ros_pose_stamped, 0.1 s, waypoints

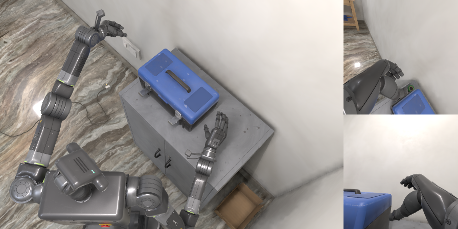R 371 -499 189, 95 0 -32, 28 -52 81, 92, tips 15 -7 124, 21 100 126, 4 100 125, -13 101 122, -28 99 105. L 719 -75 385, 22 -77 -61, -86 -44 26, 34, tips 15 -23 125, 21 -71 125, 4 -72 125, -12 -72 121, -27 -74 109. Camera -178 -299 1465, 41 -1 -91, 1 -100 1
right_pose: {position: {x: 0.3705, y: -0.4989, z: 0.1885}, orientation: {x: 0.708, y: 0.401, z: 0.507, w: 0.286}}
right_gripper: {position: 0.0916}
right_thumb: {thumb_x: 0.0153, thumb_y: -0.0066, thumb_z: 0.1245}
right_index: {index_x: 0.0206, index_y: 0.1000, index_z: 0.1256}
right_middle: {middle_x: 0.0038, middle_y: 0.1000, middle_z: 0.1253}
right_ring: {ring_x: -0.0125, ring_y: 0.1010, ring_z: 0.1217}
right_little: {little_x: -0.0276, little_y: 0.0989, little_z: 0.1052}
left_pose: {position: {x: 0.7189, y: -0.0752, z: 0.3846}, orientation: {x: 0.793, y: -0.417, z: 0.306, w: 0.322}}
left_gripper: {position: 0.0339}
left_thumb: {thumb_x: 0.0145, thumb_y: -0.0228, thumb_z: 0.1246}
left_index: {index_x: 0.0209, index_y: -0.0714, index_z: 0.1253}
left_middle: {middle_x: 0.0037, middle_y: -0.0718, middle_z: 0.1250}
left_ring: {ring_x: -0.0125, ring_y: -0.0719, ring_z: 0.1215}
left_little: {little_x: -0.0275, little_y: -0.0741, little_z: 0.1089}

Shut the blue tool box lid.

right_pose: {position: {x: 0.3589, y: -0.5105, z: 0.2065}, orientation: {x: 0.708, y: 0.401, z: 0.506, w: 0.286}}
right_gripper: {position: 0.0912}
right_thumb: {thumb_x: 0.0160, thumb_y: -0.0057, thumb_z: 0.1245}
right_middle: {middle_x: 0.0039, middle_y: 0.1002, middle_z: 0.1253}
right_ring: {ring_x: -0.0125, ring_y: 0.1004, ring_z: 0.1216}
right_little: {little_x: -0.0279, little_y: 0.0998, little_z: 0.1049}
left_pose: {position: {x: 0.7185, y: -0.0752, z: 0.3848}, orientation: {x: 0.795, y: -0.417, z: 0.303, w: 0.322}}
left_gripper: {position: 0.0346}
left_thumb: {thumb_x: 0.0147, thumb_y: -0.0228, thumb_z: 0.1246}
left_index: {index_x: 0.0209, index_y: -0.0719, index_z: 0.1254}
left_middle: {middle_x: 0.0037, middle_y: -0.0719, middle_z: 0.1249}
left_ring: {ring_x: -0.0130, ring_y: -0.0722, ring_z: 0.1215}
left_little: {little_x: -0.0272, little_y: -0.0743, little_z: 0.1087}
